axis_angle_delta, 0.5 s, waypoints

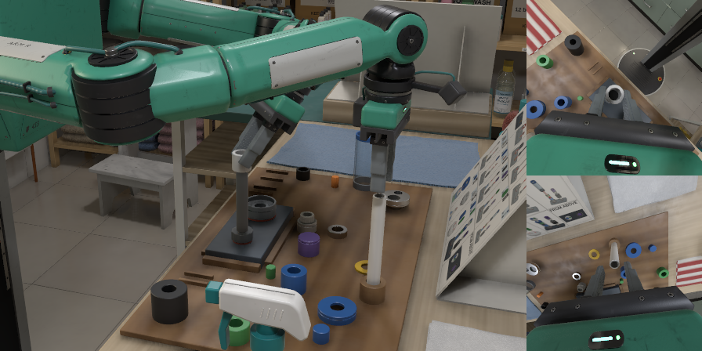R 751 -138 215, 0 0 -100, -9 -100 0, 36. L 513 -56 191, -46 -34 -82, -59 81 0, 30. Base. Camera 860 -1105 619, -26 88 -39, 96 29 1

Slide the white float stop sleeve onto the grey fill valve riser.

right position: -0.1 -0.1 -4.2; rotation: 0.03 0.10 0.99 0.5
left position: 0.0 0.0 -5.9; gripper: 0.0
base: 0.0 0.0 0.0
